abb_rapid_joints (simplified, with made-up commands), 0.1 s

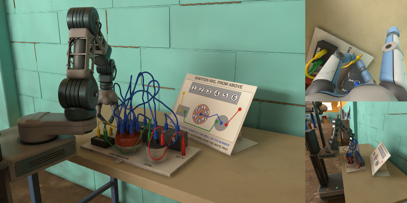R joints 54 -83 12 128 -3 38 41, 419 27 69, 1 5 -100, 98 -17 0, 8, tips 0 -13 157, 112 0 148, 0 14 157, -111 0 149. Torso joints 579. Base. Camera -455 -994 529, 73 62 -27, 64 -77 -2
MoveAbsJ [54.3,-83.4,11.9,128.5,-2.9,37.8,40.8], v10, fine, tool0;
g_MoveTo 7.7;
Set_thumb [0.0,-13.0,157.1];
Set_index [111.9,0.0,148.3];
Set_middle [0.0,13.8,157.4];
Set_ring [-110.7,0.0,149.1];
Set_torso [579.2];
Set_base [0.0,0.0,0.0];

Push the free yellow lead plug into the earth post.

MoveAbsJ [55.8,-82.1,13.0,129.2,-3.6,36.0,38.5], v150, fine, tool0;
g_MoveTo 0.0;
Set_thumb [0.0,-8.3,155.0];
Set_index [111.5,0.0,148.5];
Set_middle [0.0,6.4,154.0];
Set_ring [-111.0,0.0,148.9];
Set_base [0.1,0.0,0.0];
